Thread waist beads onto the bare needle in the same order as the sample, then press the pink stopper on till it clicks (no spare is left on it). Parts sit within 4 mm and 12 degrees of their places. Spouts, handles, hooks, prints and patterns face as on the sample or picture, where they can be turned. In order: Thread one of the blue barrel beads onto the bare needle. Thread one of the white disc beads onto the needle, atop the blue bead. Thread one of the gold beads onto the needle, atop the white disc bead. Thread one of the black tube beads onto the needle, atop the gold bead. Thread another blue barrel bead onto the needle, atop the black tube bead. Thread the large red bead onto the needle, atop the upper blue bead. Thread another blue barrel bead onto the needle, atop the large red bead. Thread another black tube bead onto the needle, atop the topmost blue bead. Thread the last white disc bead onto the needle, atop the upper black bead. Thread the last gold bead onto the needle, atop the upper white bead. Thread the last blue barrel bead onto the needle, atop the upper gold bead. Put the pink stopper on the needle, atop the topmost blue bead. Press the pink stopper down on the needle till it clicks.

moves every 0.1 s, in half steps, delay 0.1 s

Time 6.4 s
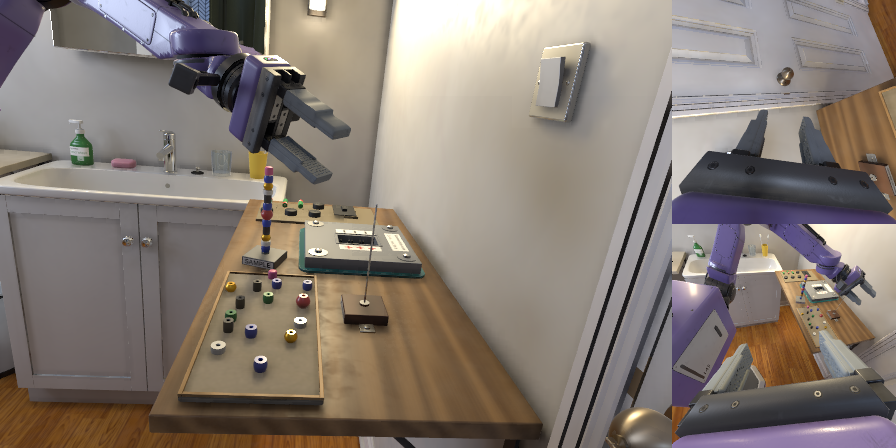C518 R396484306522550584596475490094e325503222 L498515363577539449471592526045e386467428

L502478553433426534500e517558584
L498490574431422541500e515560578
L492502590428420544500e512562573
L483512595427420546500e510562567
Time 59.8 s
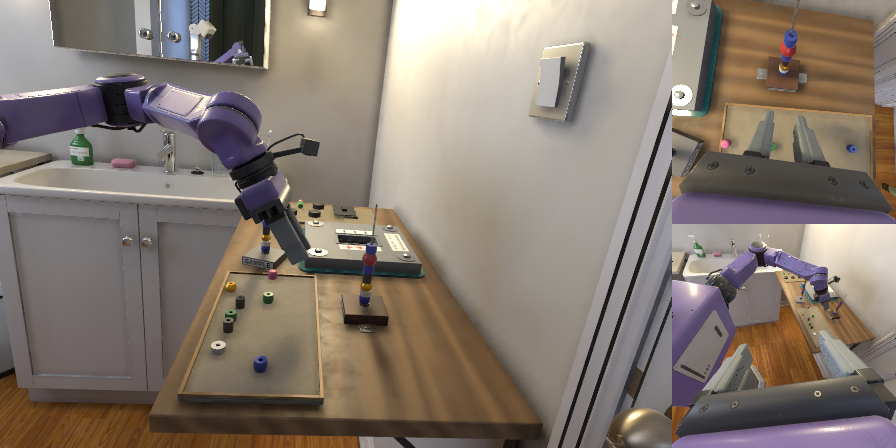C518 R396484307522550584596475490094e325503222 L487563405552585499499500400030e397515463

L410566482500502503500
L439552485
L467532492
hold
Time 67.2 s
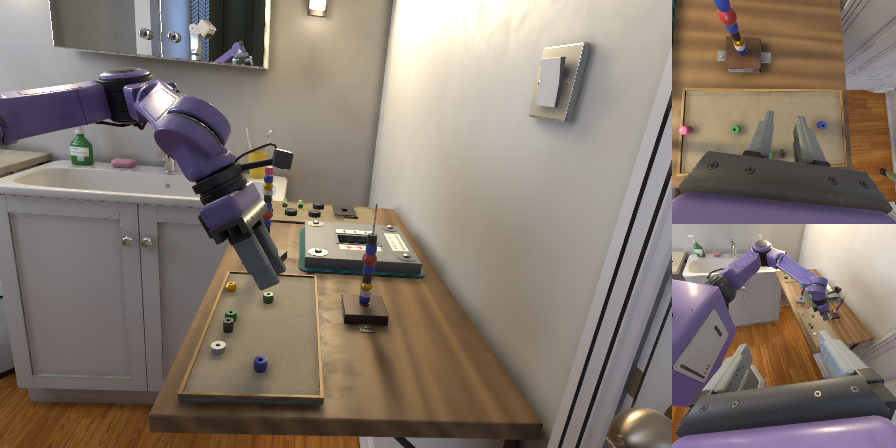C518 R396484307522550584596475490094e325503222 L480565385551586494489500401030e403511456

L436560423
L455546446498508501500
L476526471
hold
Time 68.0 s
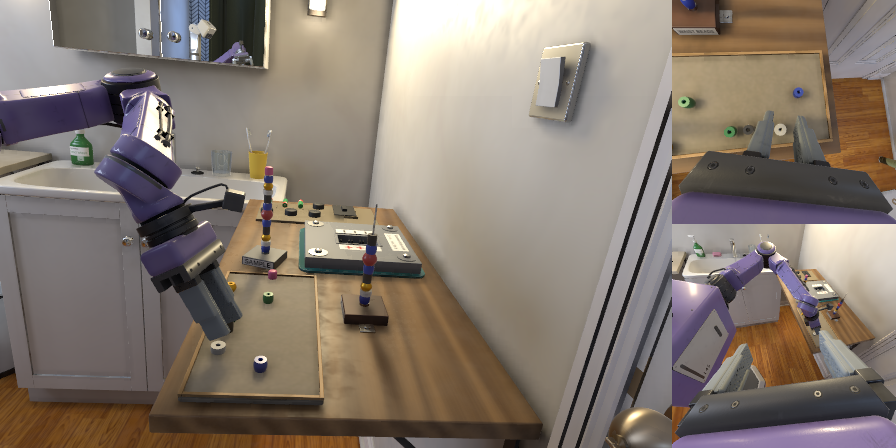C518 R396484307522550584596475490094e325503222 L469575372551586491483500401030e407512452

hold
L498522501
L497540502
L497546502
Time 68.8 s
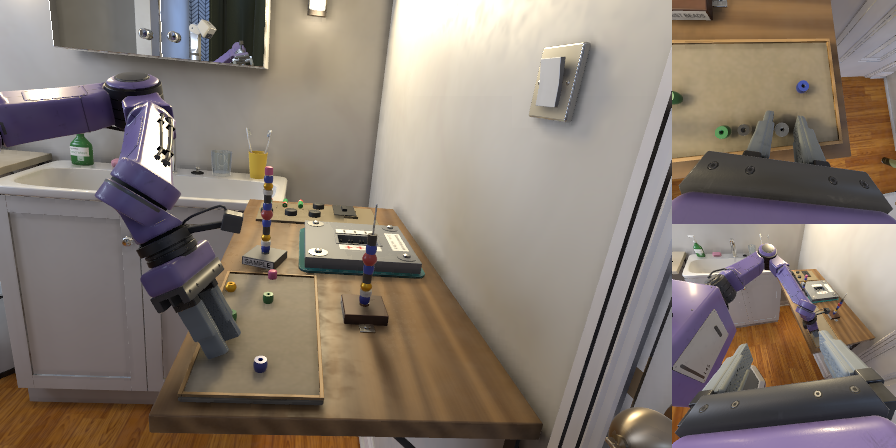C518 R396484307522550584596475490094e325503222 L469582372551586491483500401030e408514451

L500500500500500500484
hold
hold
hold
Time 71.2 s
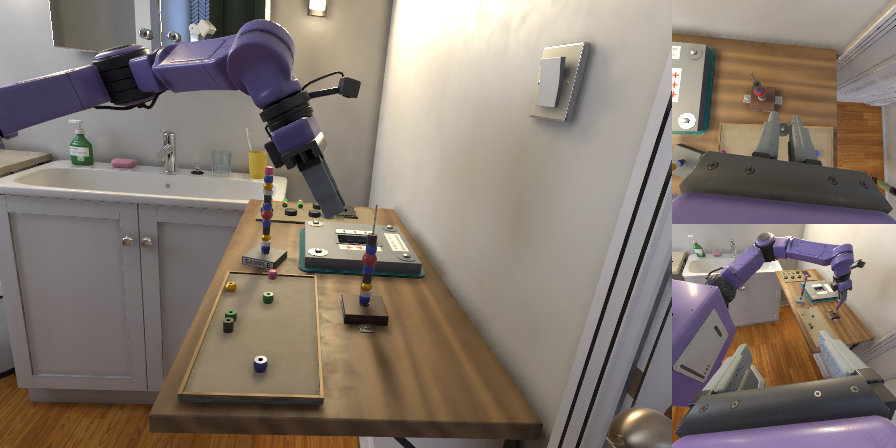C518 R396484307522550583596475489094e325503222 L503539397551586498496500400018e407502447

L583482558502494499500
L561492542
L535500524
hold
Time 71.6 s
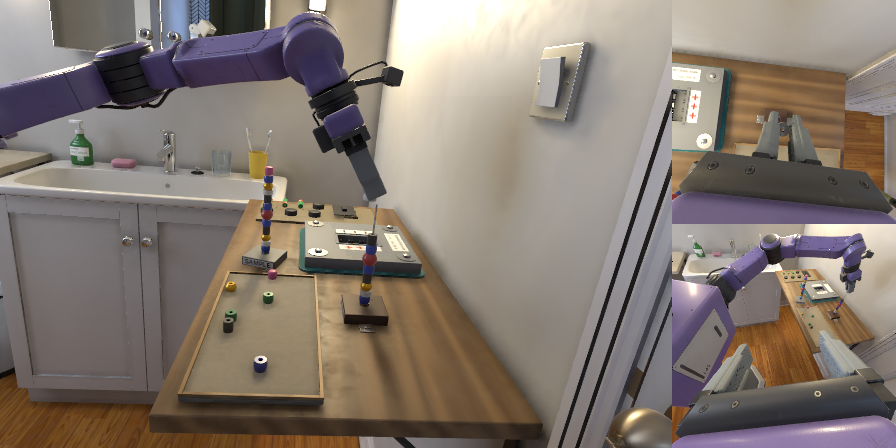C518 R396484307522550583596475489094e325503222 L517535407551586500500500400018e412502438

hold
hold
hold
L500506500
L498514501
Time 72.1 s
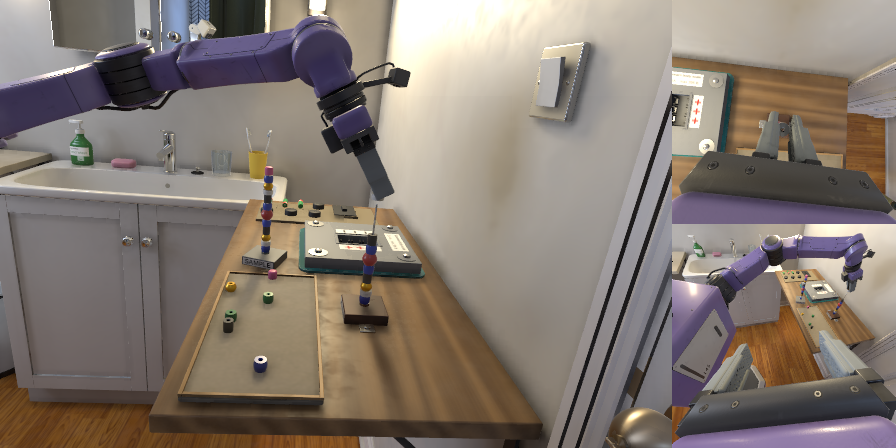C518 R396484307522550584596475490094e325503222 L519535408551586500500500400018e413502437

L498524501
L497532500
L498544501
L497554500
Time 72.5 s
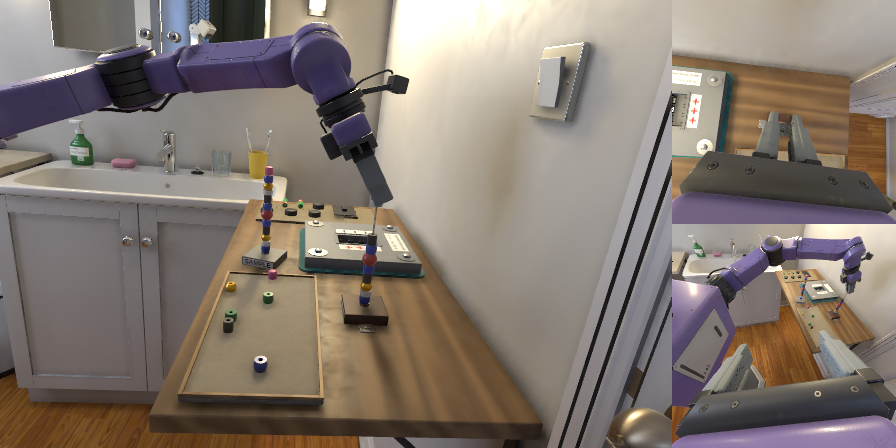C518 R396484307522550584596475490094e325503222 L519538408551586500500500400018e413503438

L497554500
L498548501
L500534500
L500520500500500500513
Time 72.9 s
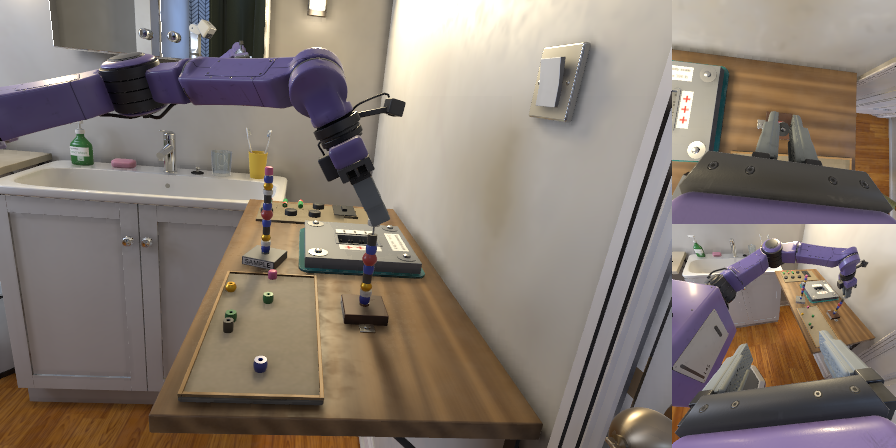C518 R396484307522550584596475490094e325503222 L519546408551586500500500400018e413506440

hold
hold
hold
hold
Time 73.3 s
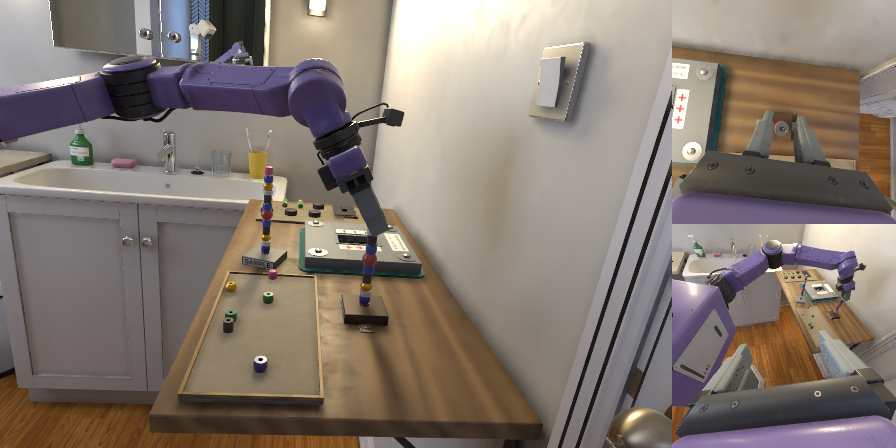C518 R396484307522550584596475490094e325503222 L519549408551586500500500400031e413507441

hold
L477502499
L451504501
L416510505e453512574
L390516506
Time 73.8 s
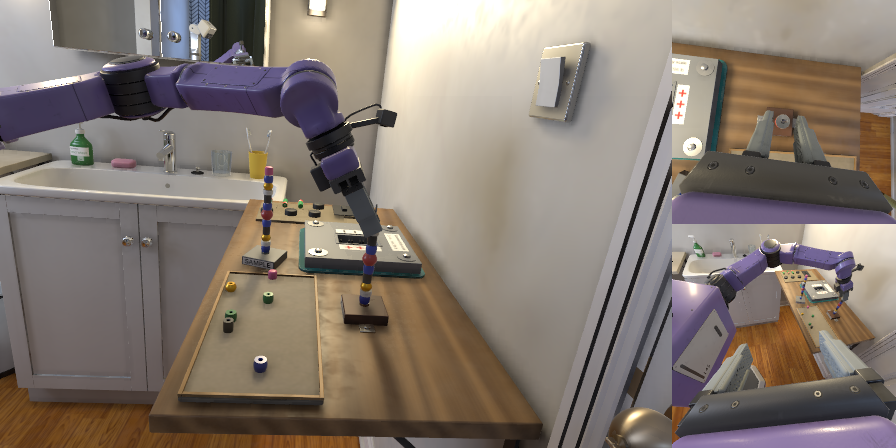C518 R397484306522550584596475490094e325503222 L515549408551586500500500400031e412507443

L376526510498498501500
L370536512498496501500
L372546515500496503500
L375556516500496503500
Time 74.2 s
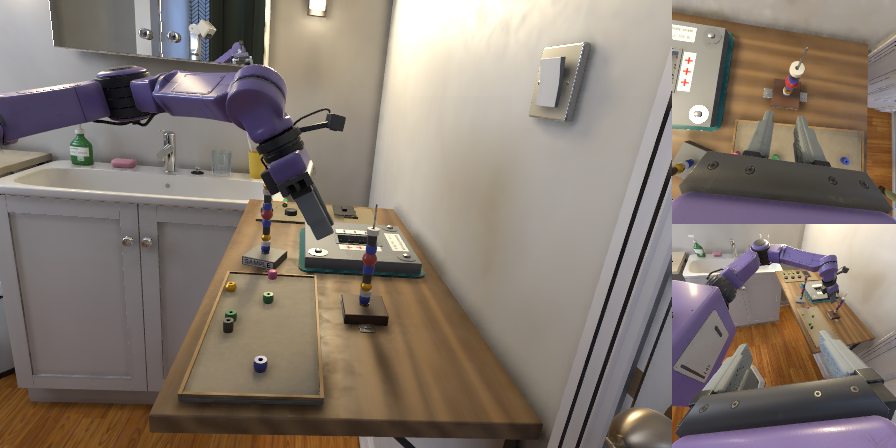C518 R396484307522550584596475490094e325503222 L495554410552586501501500400031e401511458

L380564516500496503500
L383572517500496503500
L389578518500496503500
L397582519
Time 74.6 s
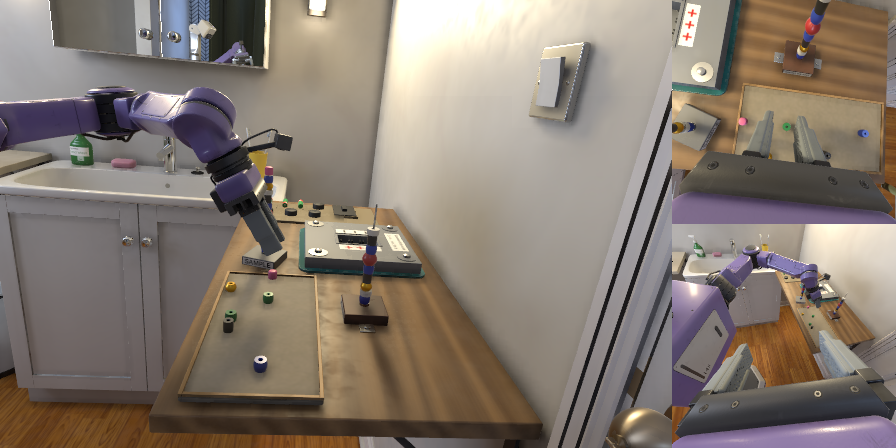C518 R396484307522550584596475490094e325503222 L476564412551586501503500400031e389520468

L419572515
L444554512500498503500
L469532505
hold
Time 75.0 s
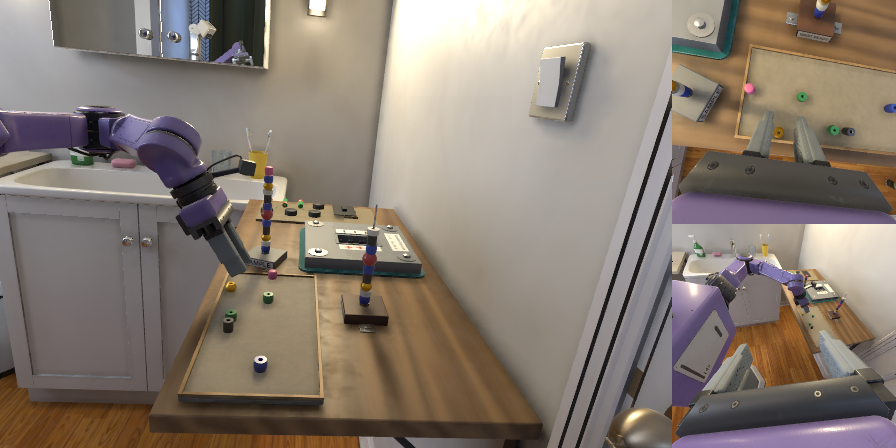C518 R396484307522550584596475490094e325503222 L463575415550586502505499400031e378531474

hold
hold
hold
L498522501
L500540503
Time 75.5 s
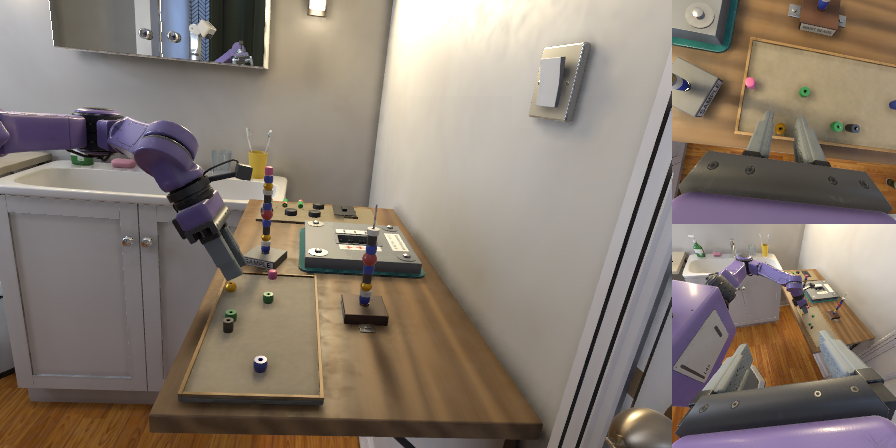C518 R396484307522550584596475490094e325503222 L463576415550587502505499400031e377532474

L500546503
L500534503
hold
hold
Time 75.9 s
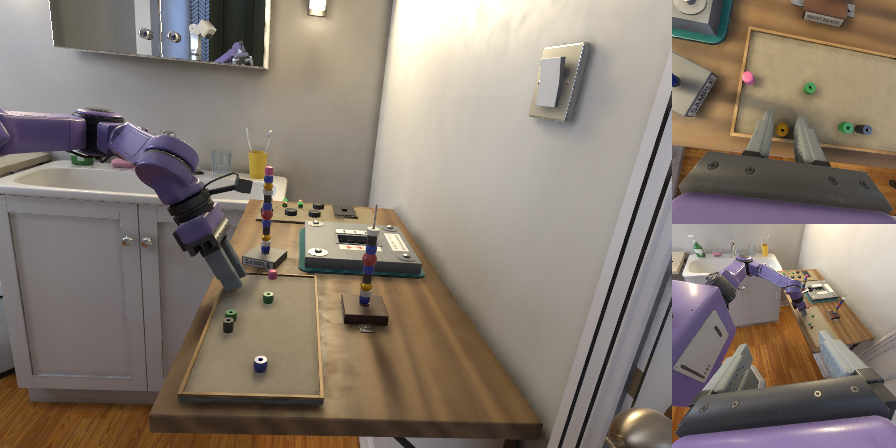C518 R396484307522550584596475490094e325503222 L463582415550587502505500400031e377532474

L499502498
L499502498502500499481
hold
L500500500
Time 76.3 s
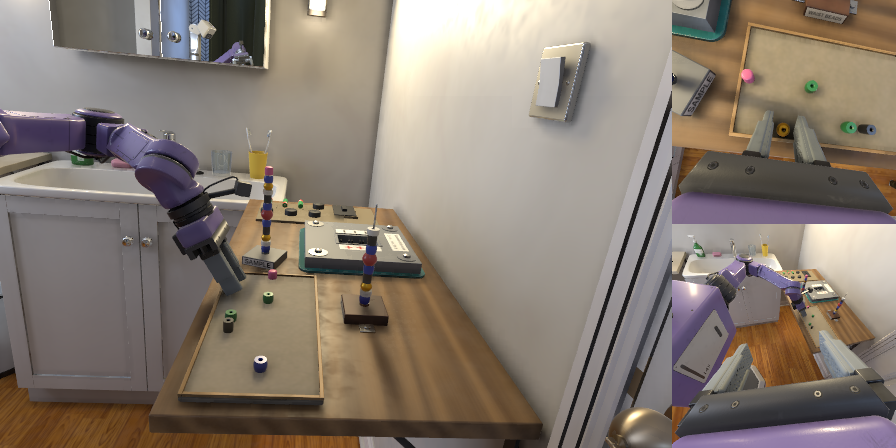C518 R396484307522550584596475490094e325503222 L463582415550587502505500400029e377532474

hold
hold
L500500500498500501495
hold
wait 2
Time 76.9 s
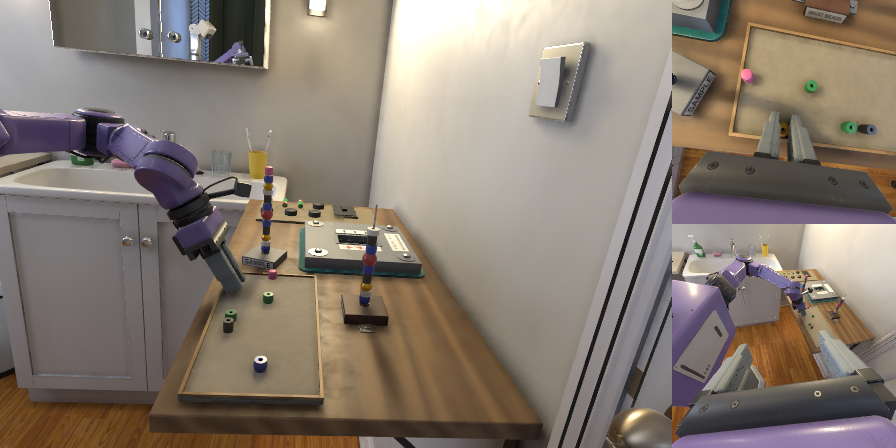C518 R396484307522550584596475490094e325503222 L463583415550587502505500400016e377532474

L504476499
L509448498
L526414495
L542392493503502500500
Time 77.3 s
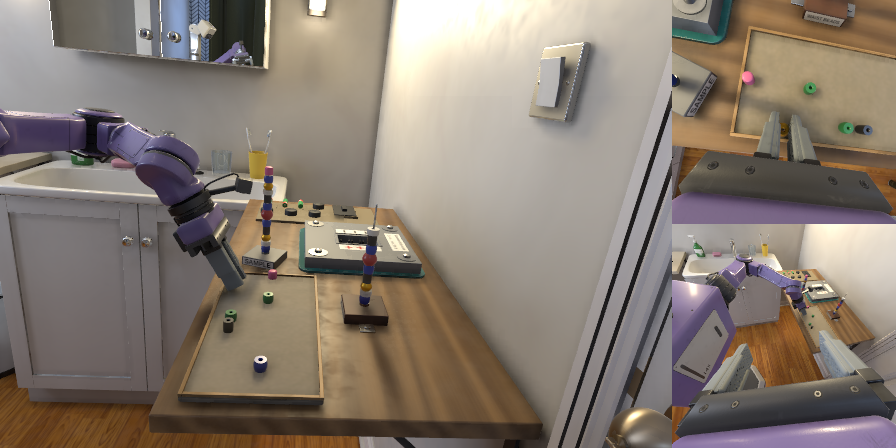C518 R396484307522550584596475490094e325503222 L464578415550587502505499400016e378531474

L563382491
L576382488500504500500
L589388486
L599394486499504498500
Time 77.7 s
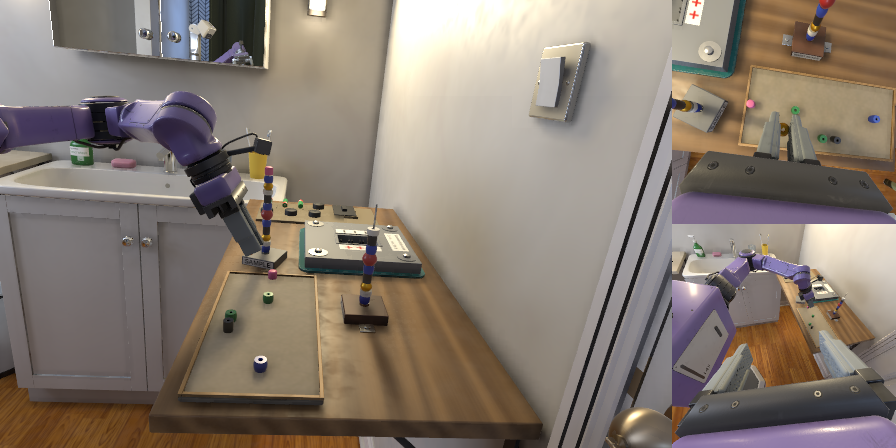C518 R396484307522550584596475490094e325503222 L472562414549587502504501400016e385524471

L606404486
L613410484
L620422484502502499500
L626430482502504499500
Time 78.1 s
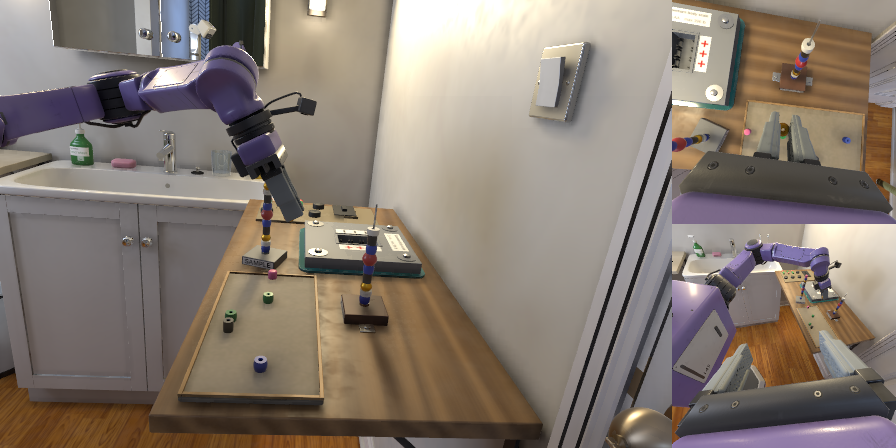C518 R396484307522550583596475490094e325503222 L488546412549587501502500400016e395511462

L633444481e577462396
L631460482
L609478486500502497500
L579494489
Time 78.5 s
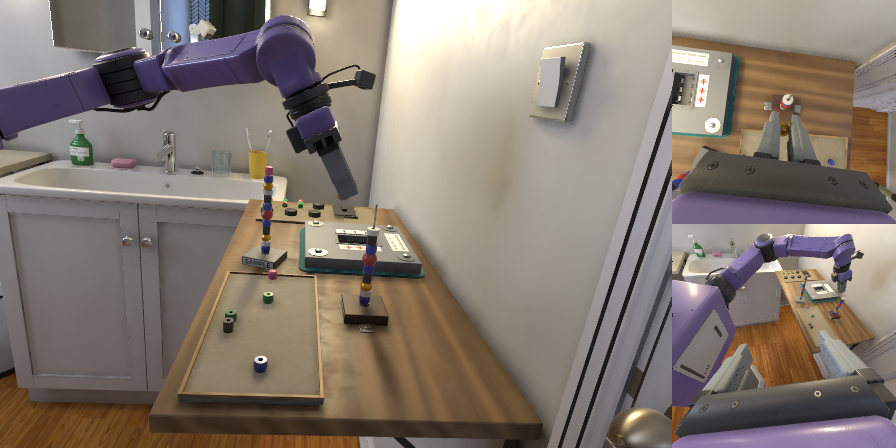C518 R396484307522550583596475489094e325503222 L508536409549587501501500400016e408503446

L545500494
hold
hold
hold
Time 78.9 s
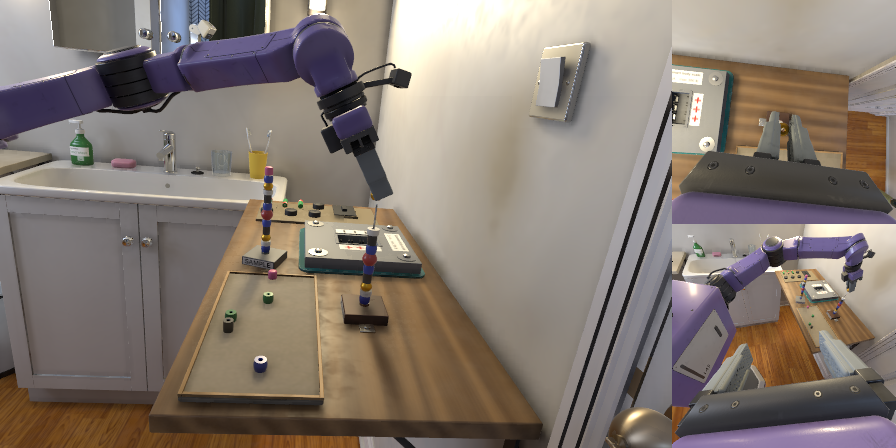C518 R396484307522550583596475490094e325503222 L519535408550587501500501400016e414503436

hold
hold
L500506503
L500514503498500501500
L500524503
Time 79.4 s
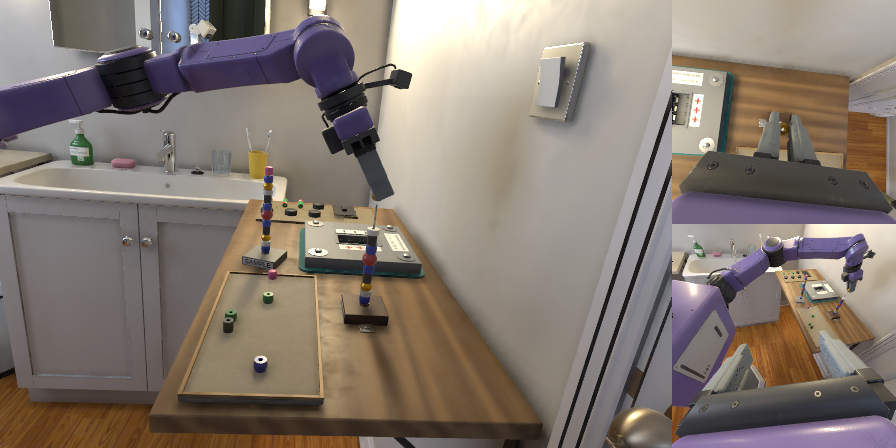C518 R396484307522550584596475490094e325503222 L519536408550587501500501400016e414503436

L498534501
L498548501
L498558501
L500550500
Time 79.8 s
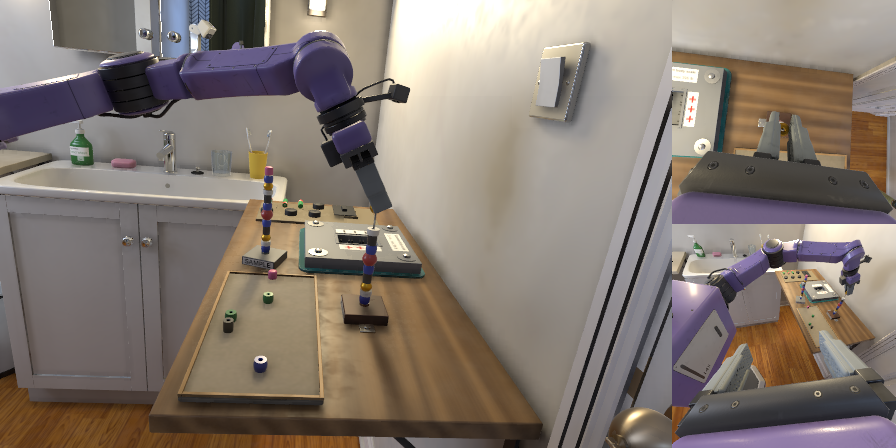C518 R396484307522550584596475490094e325503222 L519542408550587500500500400016e414505438

L500532500500500500514
L500514500
hold
hold
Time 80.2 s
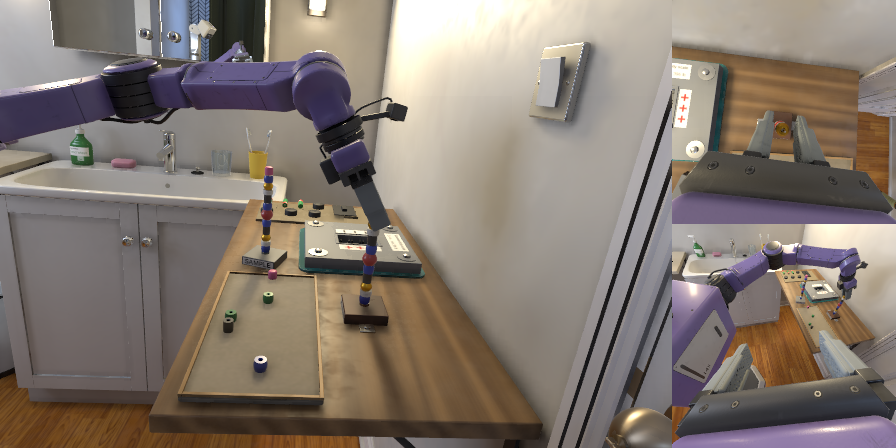C518 R396484307522550584596475490094e325503222 L519547408550587500500500400030e414508439

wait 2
L476502498
L448504491
L417512475499502498500
L398522456499504498500
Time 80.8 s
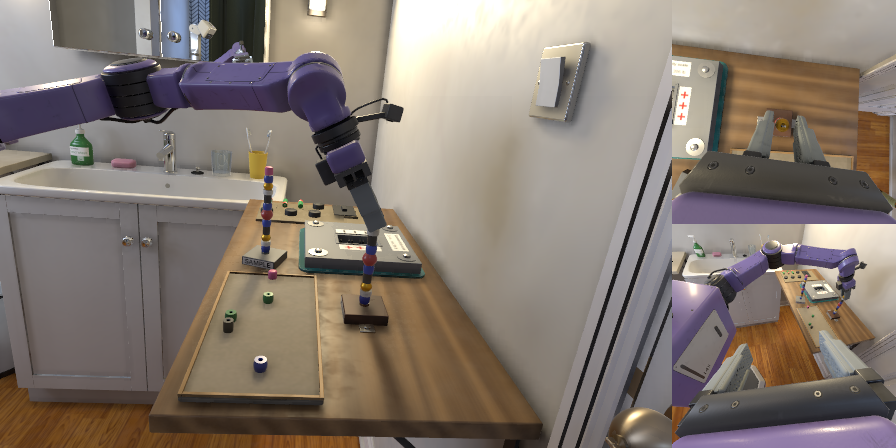C518 R397484306522550584596475490094e325503222 L516547408550587500500500400030e412507442

L394536431499508498500
L403548413499512498500
L415558399500514497500
L427564392500514497500
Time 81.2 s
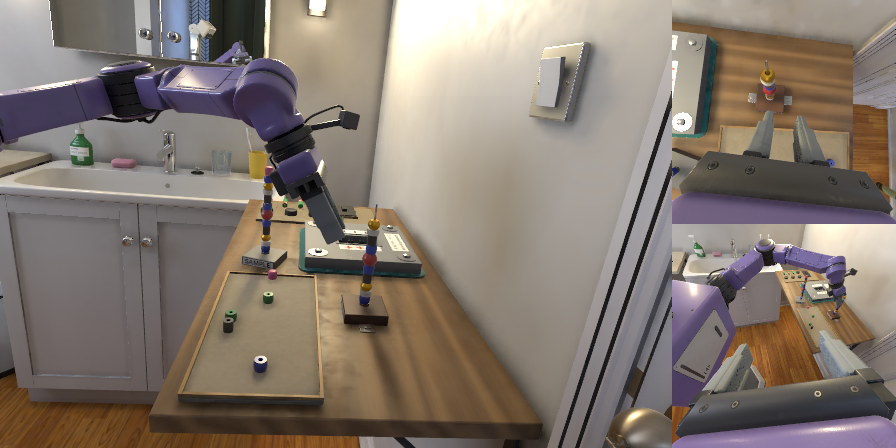C518 R396484307522550584596475490094e325503222 L500552399551586498497500400030e406509451

L437568388500516497500
L446572386499516498500
L454578387499516498500
L460580393499514498500
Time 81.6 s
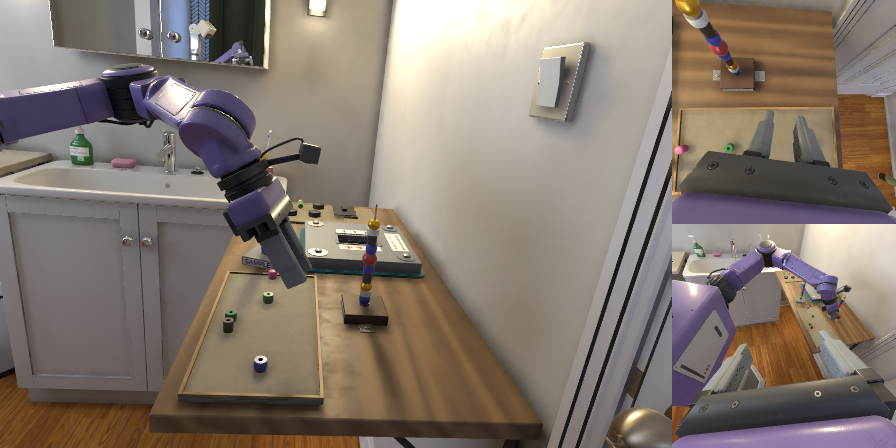C518 R396484307522550584596475490094e325503222 L490562381552585494488501401030e408510449

L471568414499510498500
L480550440
L489528466499504498500
hold
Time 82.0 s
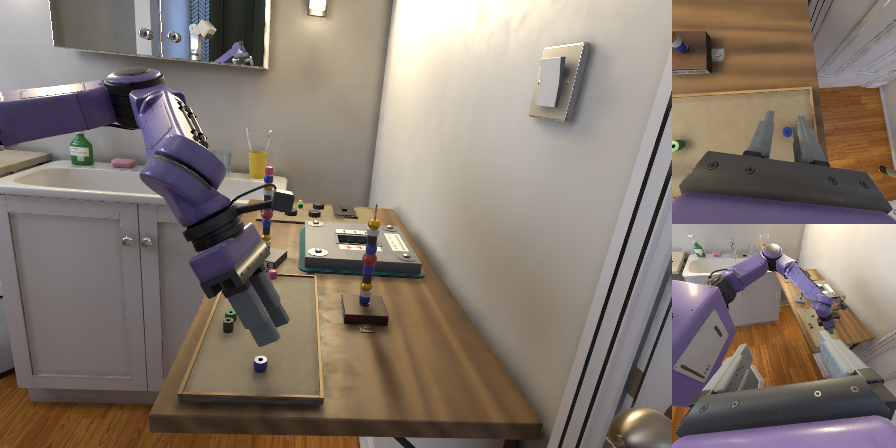C518 R396484306522550584596475490094e325503222 L485574366553585491483500402030e413511442

hold
hold
hold
L498522501
L497542502
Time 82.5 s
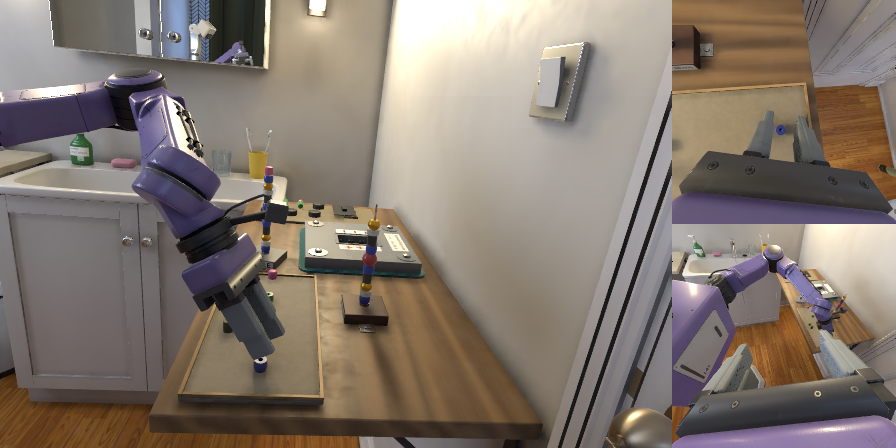C518 R396484307522550584596475490094e325503222 L484575364553584490481500402030e414512441

L497546502
L498536501
hold
hold
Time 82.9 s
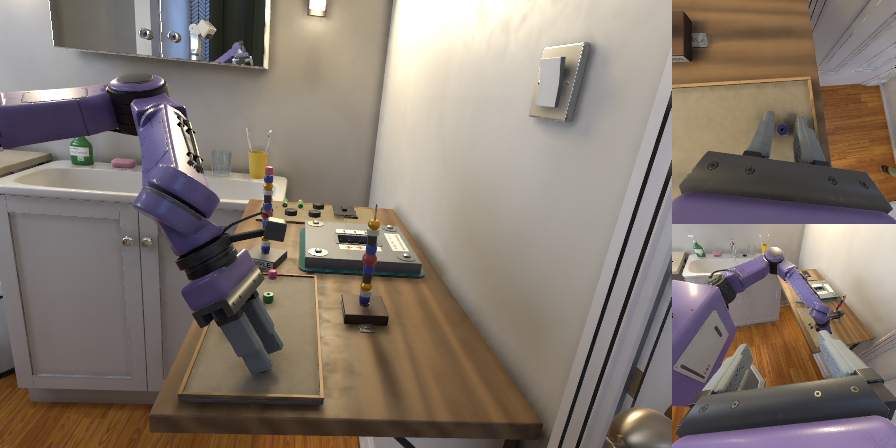C518 R396484307522550584596475490094e325503222 L484581365553584490482500402030e415514441

hold
L500500500500500500482
hold
hold
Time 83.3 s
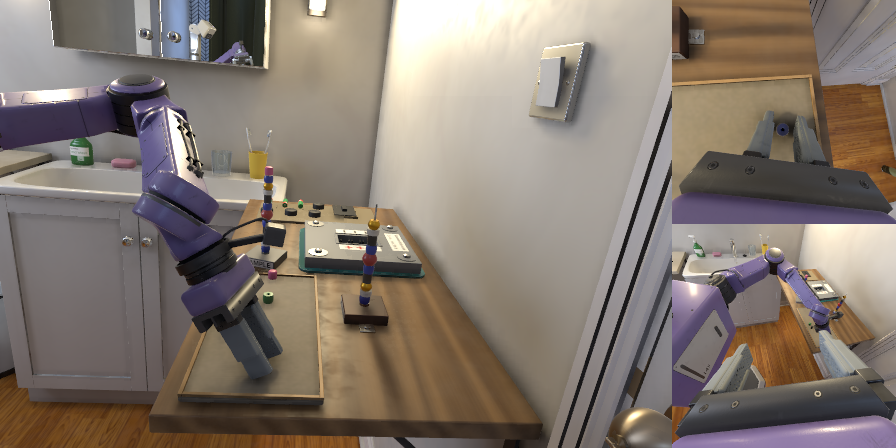C518 R396484307522550584596475490094e325503222 L484582365553584490481500402018e415514441

hold
hold
L500500500500500500494
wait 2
L502476503
L506450508
L515414521500496500500
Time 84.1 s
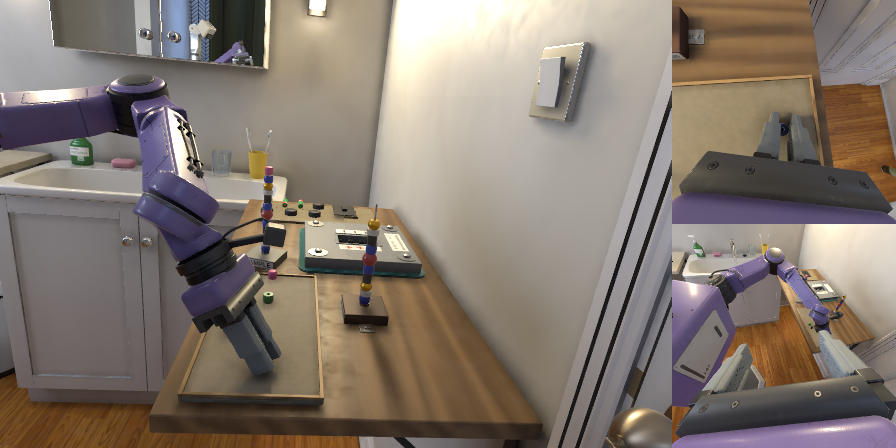C518 R396484307522550584596475490094e325503222 L484582365553584490481500402016e415514441

L527392533501492502500
L537382547501490502500
L548382559498490501500
L556390568498490501500
